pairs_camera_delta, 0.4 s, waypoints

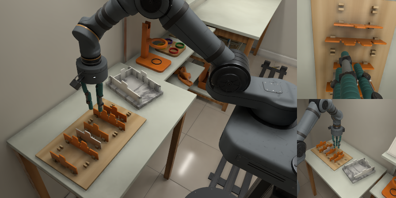R -198 24 887, -6 75 66, 96 -13 24, 28. Camera 1535, 7 -75 -66

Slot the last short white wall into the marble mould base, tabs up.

position x=-24 y=+68 z=-62 rotation rx=-1.3 ry=+12.3 rz=+11.3
